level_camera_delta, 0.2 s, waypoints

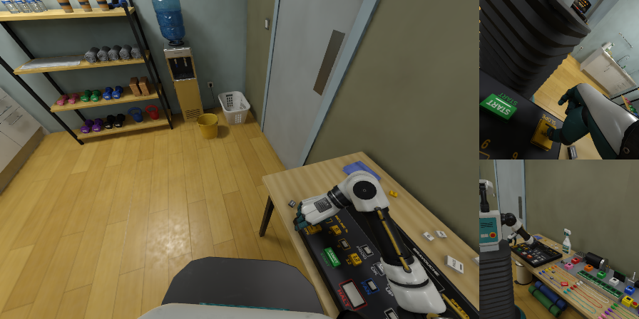R 227 571 204, -8 100 -2, -96 -8 -28, 34, tips 15 13 124, 15 81 126, 6 43 74, -10 40 65, -21 39 60. Base. Camera 650, 0 75 67, 100 0 0

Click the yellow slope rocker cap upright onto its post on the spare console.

R499513497499500501501t500500500i500501500m500501499r500500500l500500499 B500500500
